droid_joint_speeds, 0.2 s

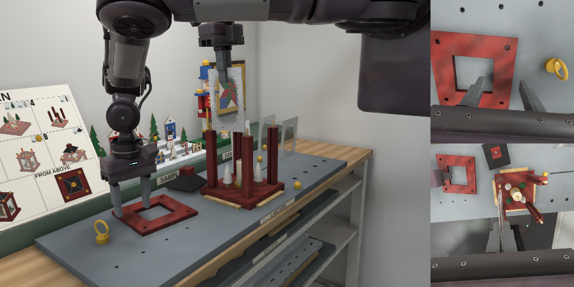R joints 131 -2 -115 83 -68 48 -5, 455 59 325, -8 1 -100, 0 -100 -1, 2. L joints 93 41 -119 78 -64 7 119, 544 289 56, 0 0 -100, 15 99 0, 58. Torso joints 720. Base. Camera -83 719 391, 64 -73 -26, -76 -65 -3

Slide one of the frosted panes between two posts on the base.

[-0.03, 0.00, -0.01, 0.00, 0.02, -0.03, 0.01, 1.00, 0.00, 0.00, 0.00, 0.00, 0.00, 0.00, 0.00, 0.48, 0.000, 0.000, 0.000, 0.00]
